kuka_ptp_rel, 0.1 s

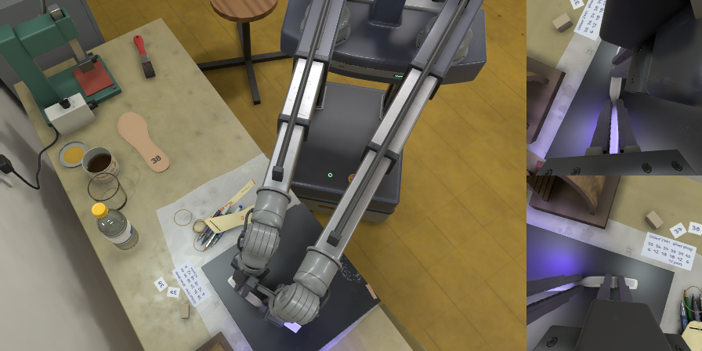R joints 4 164 150 -9 -74 28, 827 -255 23, 27 -16 -95, -51 -86 0, 12. L joints -19 232 238 18 -88 96, 853 -190 22, -7 -30 -95, -97 23 0, 9. Torso joints 510. Camera 1017 -154 1077, -43 -10 -90, -20 98 -1

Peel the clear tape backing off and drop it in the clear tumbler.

R: GRIP(6.7)
L: GRIP(9.1)
